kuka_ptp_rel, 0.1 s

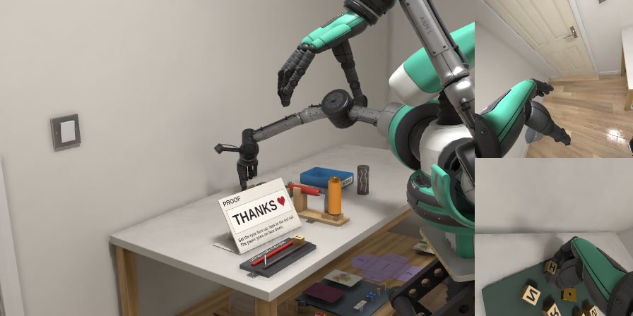R joints -65 128 29 49 91 -55 85, 549 -662 34, 0 0 -100, 13 -99 0, 13, tips 15 27 124, 15 66 125, 6 44 74, -10 40 66, -21 39 60. L joints 143 66 -72 91 94 -115 26, 379 356 511, 1 0 -100, -100 0 -1, 96, tips 15 12 123, 21 -106 124, 4 -106 125, -13 -107 122, -28 -104 102. Torso joints 245. Base. Camera 479 1275 652, 4 -97 -25, -100 -3 -4

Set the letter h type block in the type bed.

R: PTP_REL {A1 0.57, A2 -0.14, A3 -0.08, A4 0.29, A5 -0.15, A6 -0.31, A7 -0.09}
R: GRIP(0.0)
R: SET_thumb({thumb_x 1.0, thumb_y 4.5, thumb_z -0.9})
R: SET_index({index_x 1.0, index_y -2.3, index_z -0.7})
R: SET_ring({ring_x 0.0, ring_y -0.1, ring_z -1.0})
